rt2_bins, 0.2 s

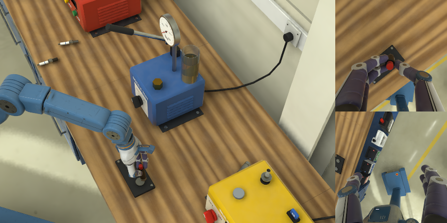R 528 -242 1187, 19 13 -97, -24 -96 -18, 126, tips 0 -75 146, 12 74 147, -12 74 147. L 671 241 1010, 25 1 -97, 5 -100 0, 10, tips 0 14 144, 12 -14 146, -12 -12 146. Camera 973 -454 2345, -17 57 -80, 96 28 0

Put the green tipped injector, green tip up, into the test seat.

0 128 128 128 128 128 128 0 128 128 128 128 128 128 128 128 128 139 133 130 126 115 128 255 128 128 128 128 128 128 128 128 128
